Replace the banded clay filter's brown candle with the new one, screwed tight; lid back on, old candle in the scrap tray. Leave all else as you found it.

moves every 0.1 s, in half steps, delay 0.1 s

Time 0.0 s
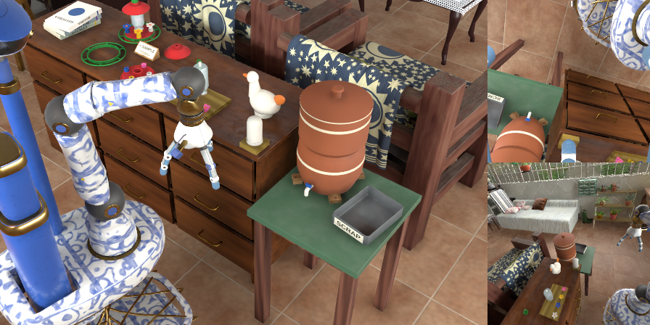C542 R467752524500600500438500578142t500418647i571541647m429541647e391716532

hold
R500498500
R500492500e500492500
R500482500e500482500
R500474500e500472500
R500466500e500466500
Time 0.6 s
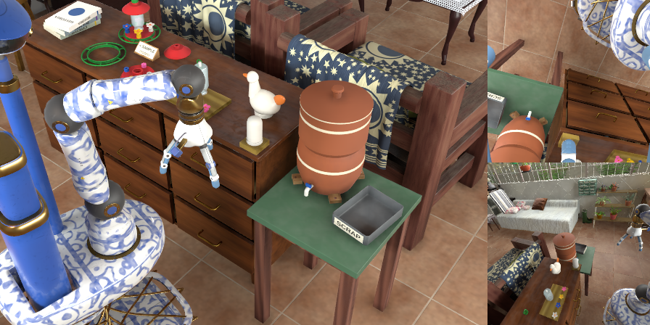C542 R467750524500600500438500578142t500418647i571541647m429541647e391715532

R500458500e500460500
R500452500e502456501
R500446500e505454504
R500450500e504456501
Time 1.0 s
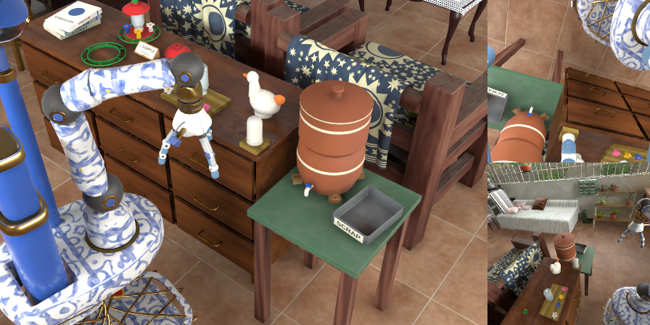C542 R467740524500600500438500578142t500418647i571541647m429541647e392704532

R500456500e500458500
R500460500e500458500
R500458500e500458500
R500456500e500458500
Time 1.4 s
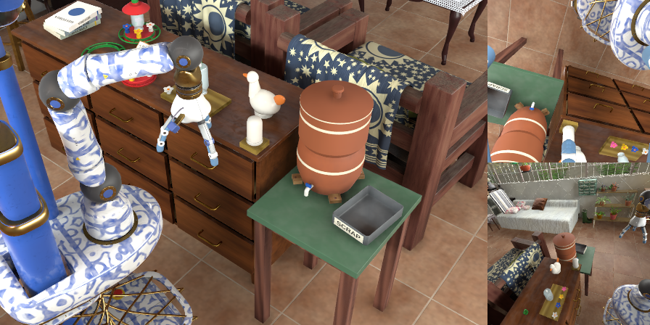C542 R467732524500600500438500578142t500418647i571541647m429541647e392698532

R500458500e500458500
R500460500e500458500
R500458500e500458500
R500456500e500458500
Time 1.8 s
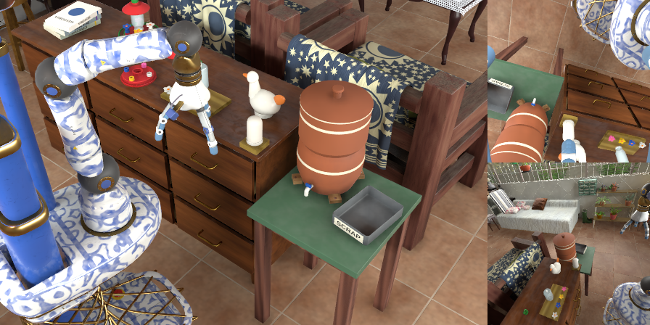C542 R467722524500600500438500578142t500418647i571541647m429541647e392687532

R500458500e500458500
R500460500e500458500
R500460500e498458499
R500456500e500456500
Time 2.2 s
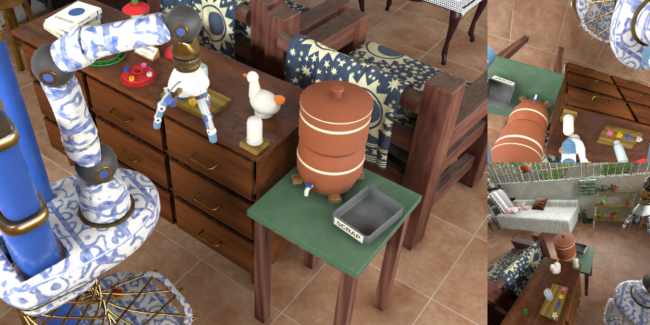C542 R467713524500600500438500578142t500418647i571541647m429541647e392678532

R500454500e502456501
R500456500e500458500
R500460500e501458498
R500458500e500458500
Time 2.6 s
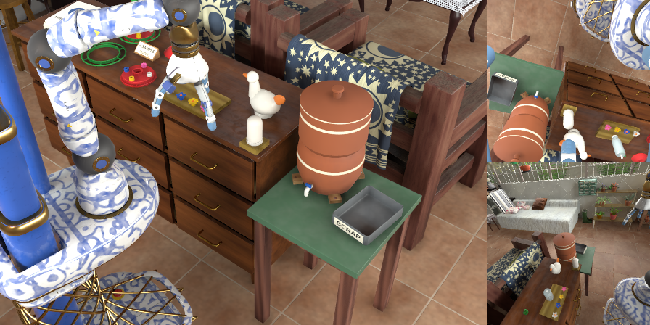C542 R467704524500600500438500578142t500418647i571541647m429541647e392669532

R500460500e500458500
R500460500e500458500
R500460500e500458500
R500456500e500458500
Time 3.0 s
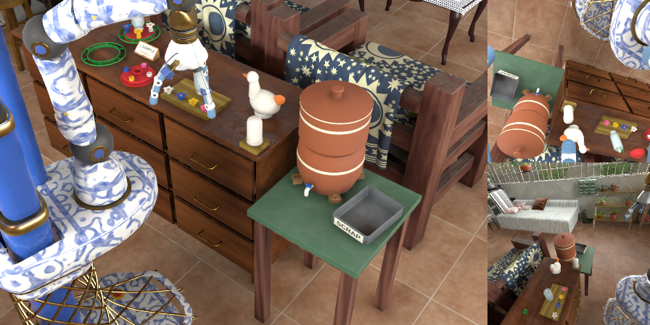C542 R467696524500600500438500578142t500418647i571541647m429541647e392660532

R500456500e502458501
R500458500e500458500
R500458500e500458500
R500458500e501458498
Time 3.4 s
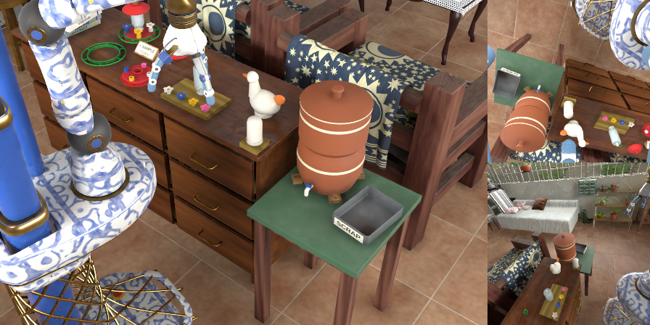C542 R467688524500600500438500578142t500418647i571541647m429541647e392654532

R500460500e501458498
R500464500e498458499
R500472500e496460499
R500482500e497472497
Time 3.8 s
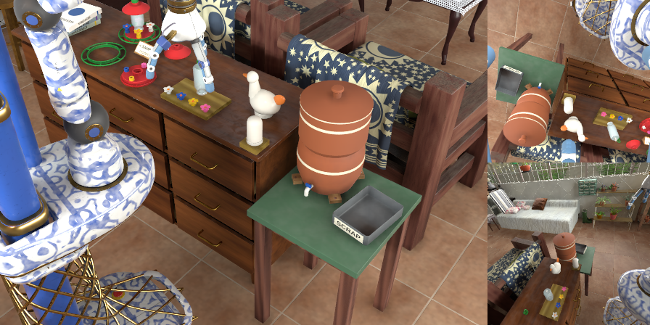C542 R467679524500600500438500578142t500418647i571541647m429541647e391643532

R502490499
hold
hold
hold
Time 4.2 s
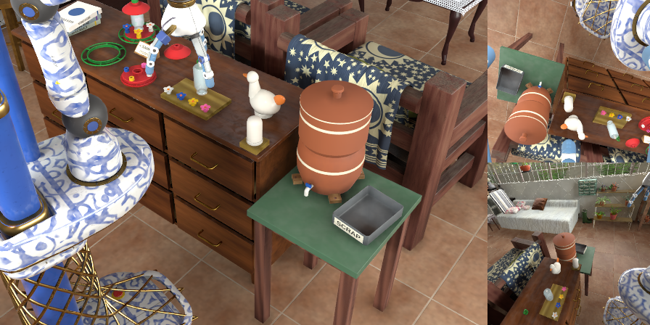C542 R467677524500600500438500578142t500418647i571541647m429541647e391642532

hold
B503500501
B509500504
B518500508
B527500512
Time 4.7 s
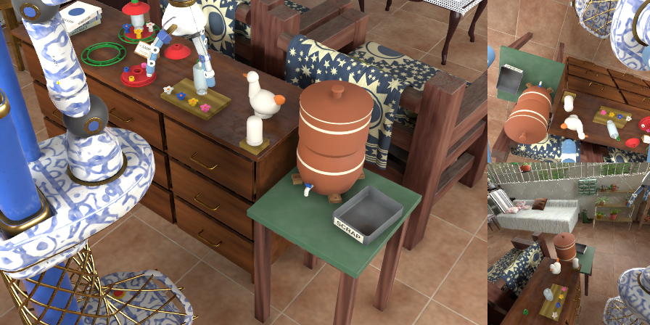C542 R469677526500600500437500578142t500418647i571541647m429541647e394642534

R501500502 B535501515
B541501517
B545501519
B547501520
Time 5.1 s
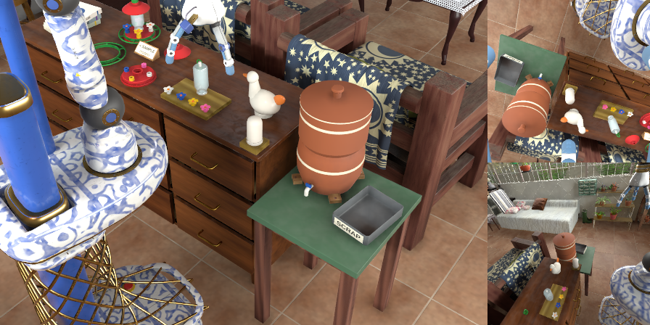C542 R479677537500600500434500575142t500418647i571541647m429541647e403642542

B547501521
B545501520
B541500518
B534500515
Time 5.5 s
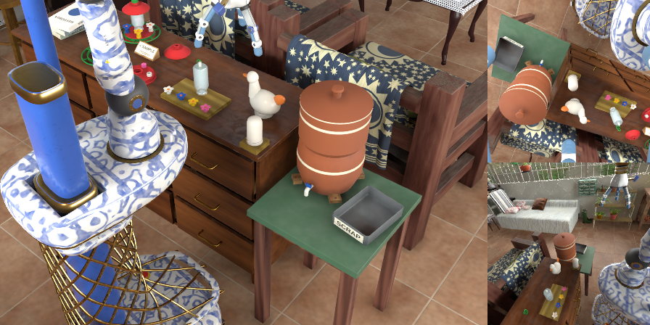C542 R493677555500600500430500571142t500418647i571541647m429541647e417642555

B527500512
B519500508
R498498499 B510500504
hold
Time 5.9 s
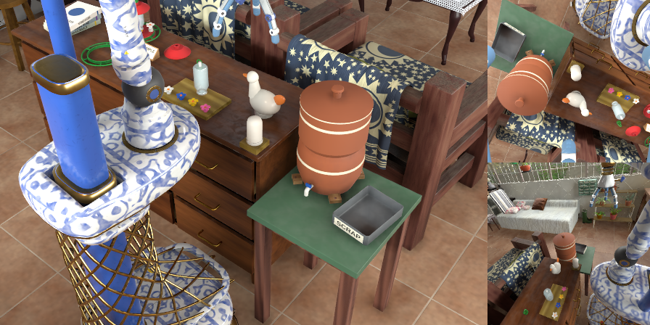C542 R502677567500600500427500569142t500418647i571541647m429541647e426642564

hold
hold
hold
hold
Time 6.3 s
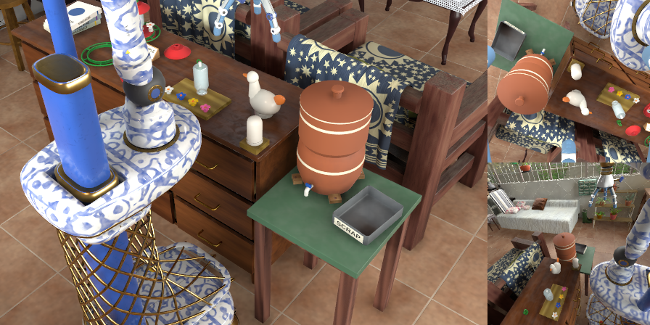C542 R502677567500600500427500569142t500418647i571541647m429541647e426642564

hold
R507506505500506500500t500504500i497498500m503498500
R514516513500512500500t500509500i492495500m508495500
R525528522500520500500t500512500i490494500m510494500
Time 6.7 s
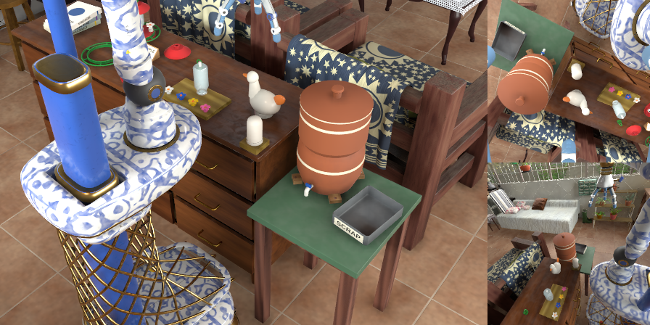C542 R503678568500600500429500570142t500421647i569539647m431539647e427642565

R535538530500528500500t500510500i491495500m509495500
R543548536500534500500t500507500i491495500m509495500
R546552539500538500500t500505500i491495500m509495500
R548554540501540498500t500505500i491495500m509495500
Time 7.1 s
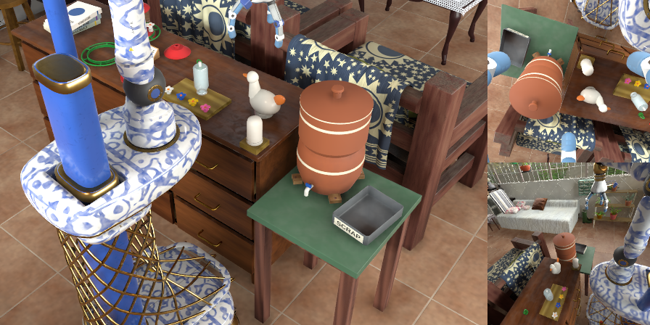C542 R510687574499600500445500584115t500434647i556532647m444532647e433641570

R548552540501540498500t500506500i491495500m509495500
R548552540501538498500t500507500i491495500m509495500
R548554540501538498500t500508500i491495500m509495500
R548554540501540498500t500508500i490494500m510494500
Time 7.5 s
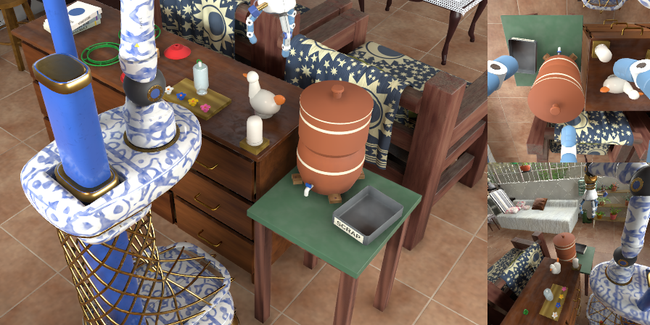C542 R521698583500600500471500596093t500441647i545526647m455526647e442641577

R548552540501540498500t500508500i490494500m510494500
R548552540500538500500t500508500i490494500m510494500
R548552540500538500500t500508500i495497500m505497500
R548552540501540498500t500511500i495497500m505497500
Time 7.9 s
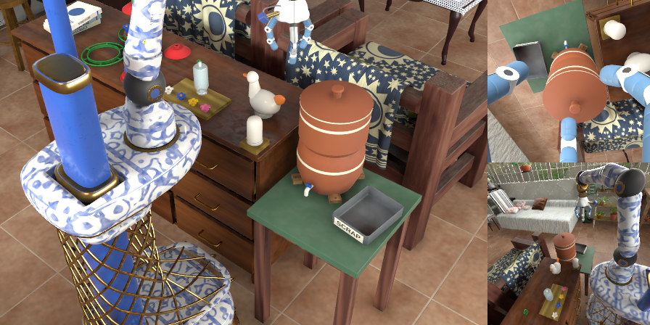C542 R530709591499600500499500600068t500452647i534519647m466519647e452644586

R548552540501540498500t500512499i496498499m504498499
R546554539501538498500t500504499i493496498m507496498
R548554540501538498500t500513496i481489493m519489493
R548552540501538498500t500503500i500500501m500500501
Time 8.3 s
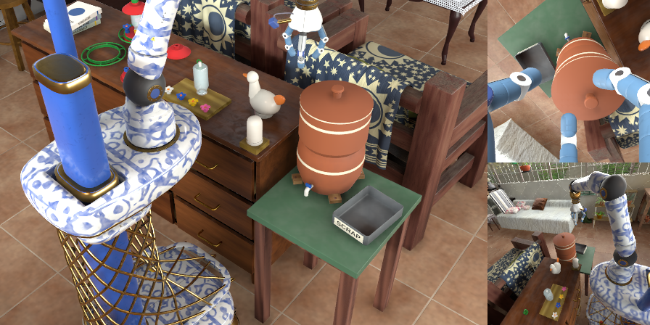C542 R539719599499600500524500597054t500462646i529517646m471517646e460647592

R548552540501540498500t500509498i493496498m507496498
R548554540501540498500t500497502i509505503m491505503
R546554539501538498500
R546554539501538498500
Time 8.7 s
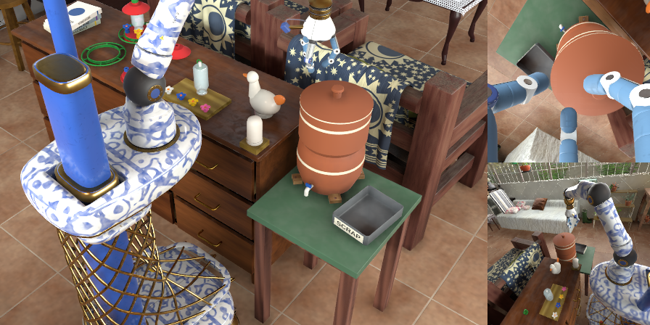C542 R550731608499600500553500585042t500468646i524514645m476514645e473656602

R548552540501540498500
R548552540501540498500
R546552539501538498500
R543550536501536498500
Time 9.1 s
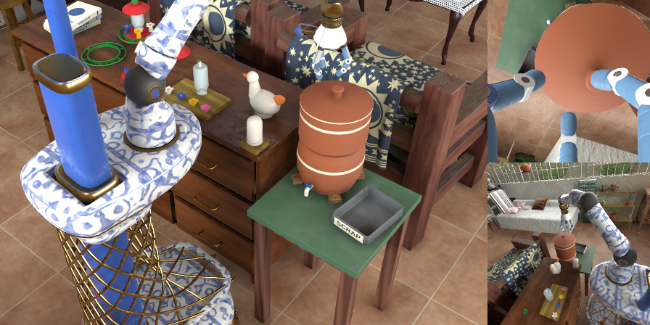C542 R559741616500600500573501569051t500466647i529517647m471517647e480663608

R540544533501532498500
R530534526501524498500
R519522517501516498500
R508510508
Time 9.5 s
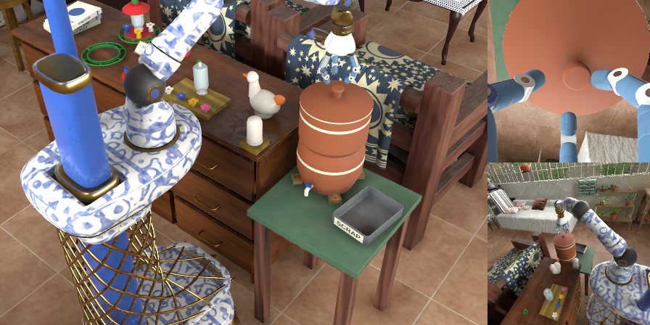C542 R567750623500600499586501550051t500466647i529517647m471517647e488673613

hold
R500500500502500501500
hold
R500498500500500500500
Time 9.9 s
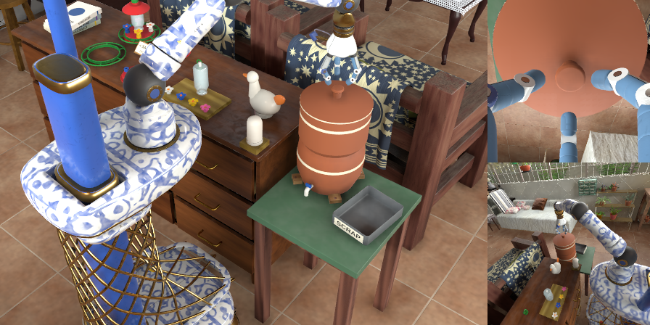C542 R568752624500600500588500547051t500466647i529517647m471517647e489675613

R500500500t500502500i499499500m501499500
R500506500t500504499i495497499m505497499
R502516501t500502500i499500500m501500500e502510510
R502528501
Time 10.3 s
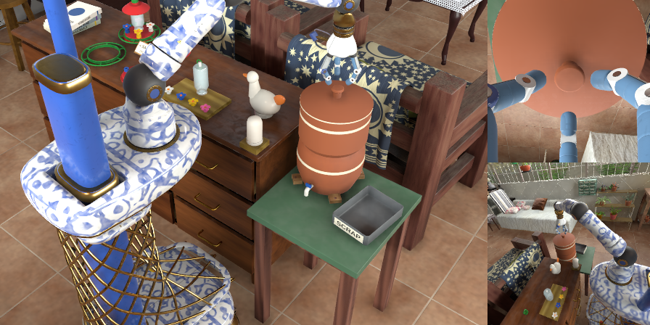C542 R568752624500600500588500547046t500468646i527515646m473515646e490676614

R501538503
R502542501
R502540501
R500532500
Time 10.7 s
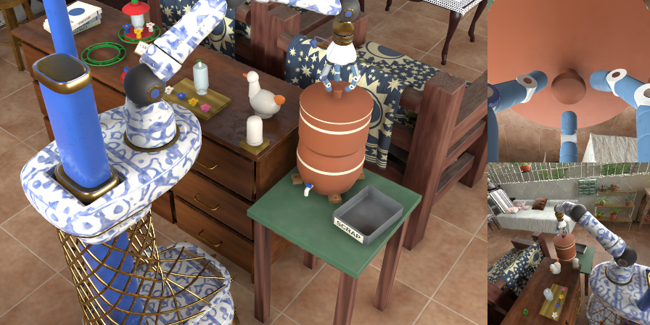C542 R569759624500600500588500547048t500468647i528516647m472516647e491678615

R498522499
R500510500
hold
hold
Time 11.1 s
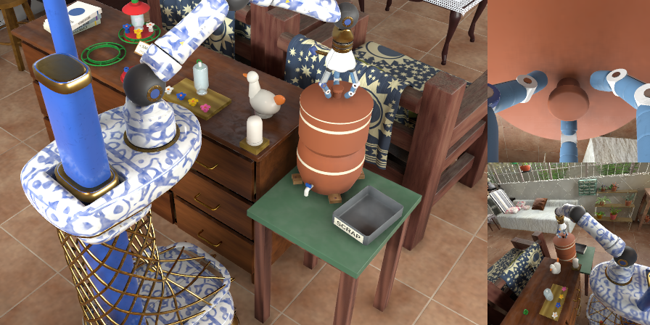C542 R569764624500600500588500547048t500468647i528516647m472516647e491680616

hold
Rt500505500i496497500m504497500
hold
Rt500505500i496497500m504497500
Rt500505500i496498500m504498500
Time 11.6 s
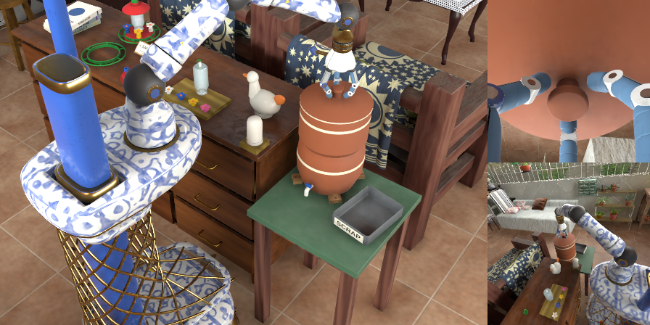C542 R569764624500600500588500547039t500473647i524514647m476514647e491679616

Rt500505500i496498500m504498500
Rt500505500i496498500m504498500
Rt500505500i496498500m504498500
Rt500505500i496498500m504498500
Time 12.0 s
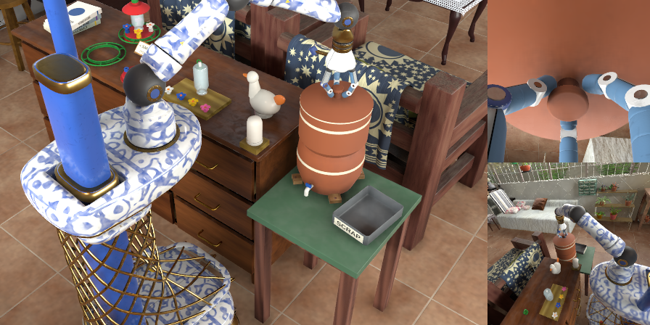C542 R569764624500600500588500547028t500479647i520511647m480511647e491679616

Rt500500499i496497500m504497500
Rt500499500i496497500m504497500
Ri495497500m500500499
Rt500507497i492496496m508496496
Rt500520490i478488485m523487485
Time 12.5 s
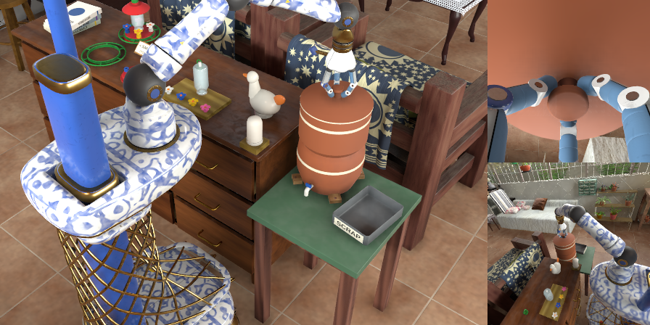C542 R569764624500600500588500547023t500479647i516509647m482510647e491679616

Rt500524487i472485479m529483480
R500492500t500522489i473485481m528484481
R500480500
R492468508500504500500t500522488i472485479m530483479
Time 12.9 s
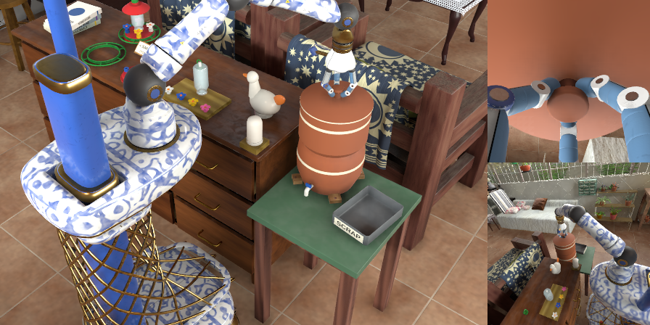C542 R569764624500600500588500547020t500482646i515508646m484509646e491679616

R479460524500512500500t500525485i469483475m533481475
R461466546500522500500t500527483i466481471m536479470
R445472568500528500500t500528482i465480469m537478468
R433480580500532500500
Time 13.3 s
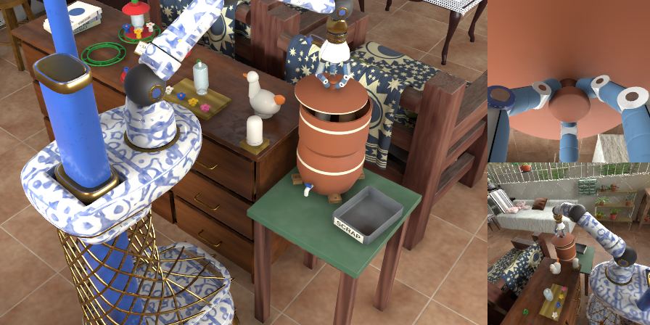C542 R562759633500600500594500535019t500483645i514508646m484510646e485675620

R428486587500536500500t500527483
R427492588499538502500e443492547
R427492588500536500500
R427492588500536500500
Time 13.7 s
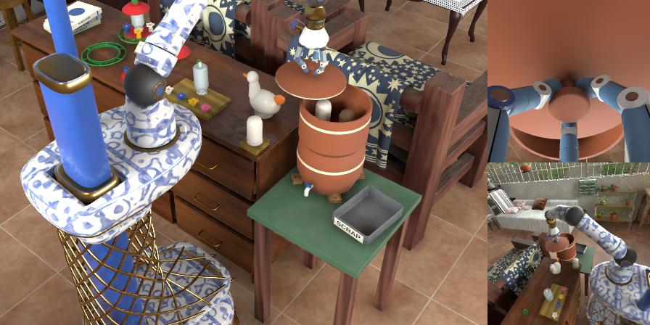C542 R547758651500600500600500510019t500483645i515508646m484510646e473672629

R428490587502536501500
R428492587502536501500
R427492588500536500500
R425492588500536500500
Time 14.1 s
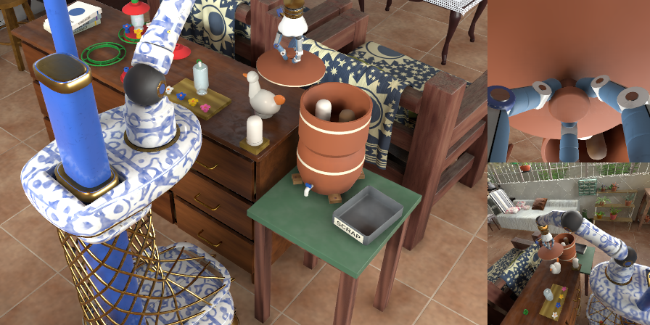C542 R532758669500600500599500484019t500483645i515508646m484510646e462673636

R428492587502536501500
R428492587502538501500i464481469m537479468e453522534
R427492588500538500500e455526535
R425492588500536500500
